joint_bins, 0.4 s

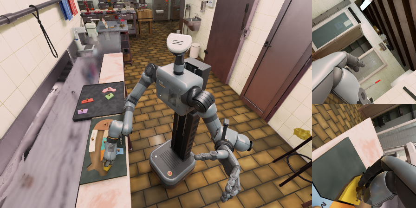R joints 37 16 -46 95 17 -66 -11, 619 40 46, 42 -23 -88, 46 89 -2, 6, tips 17 35 124, 24 57 125, 6 58 124, -14 42 57. L joints -17 24 66 137 -129 43 -93, 397 504 436, 97 -18 17, -16 -98 -12, 96, tips 17 13 122, 29 -106 123, 6 -107 125, -18 -107 121. Torso joints 710. Base. Camera 638 558 874, -45 -60 -66, -80 60 -1

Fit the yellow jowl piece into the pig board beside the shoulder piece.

126 128 127 127 126 131 128 0 128 128 128 128 128 128 128 128 128 128 128 128 128 128 128 128 128 128 128 255 128 128 128 128 128 128 128 128 128 128 128 128 128 128 128 128
